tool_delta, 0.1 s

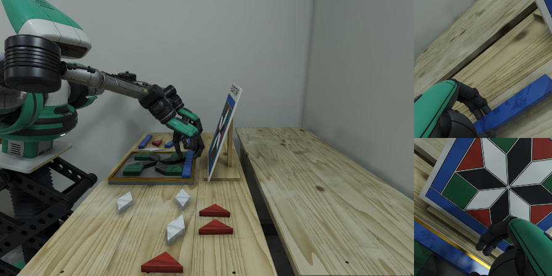R -63 292 828, 1 100 3, 100 -1 1, 31, tips 15 24 125, 23 70 125, 7 70 125, -10 40 65, -22 40 58. L -72 324 1170, -1 100 0, -100 -1 0, 20, tips 15 -30 124, 24 -66 125, 6 -66 125, -10 -40 58, -21 -40 53. Base. Camera 1155, 0 27 96, 100 0 0

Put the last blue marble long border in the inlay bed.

R453499488500499497515t500492500i500508500m500508500r500500500l500500501 L524516483500500500485t501488497i500506498m500506498r500499499l500500499
